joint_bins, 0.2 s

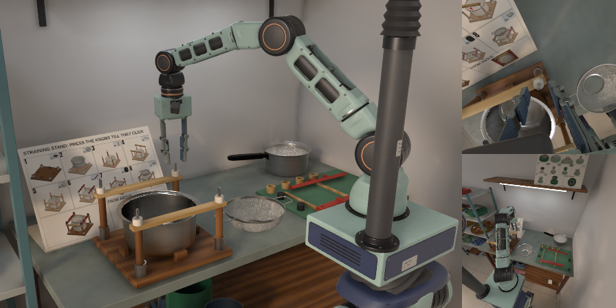R joints -25 42 -1 68 -1 70 32, 590 238 1078, 2 -2 -100, -15 -99 2, 39. Torso joints 425. Base. Camera -652 916 1551, 77 -55 -32, -58 -82 1

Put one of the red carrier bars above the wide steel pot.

133 113 125 142 130 128 133 72 128 128 128 128
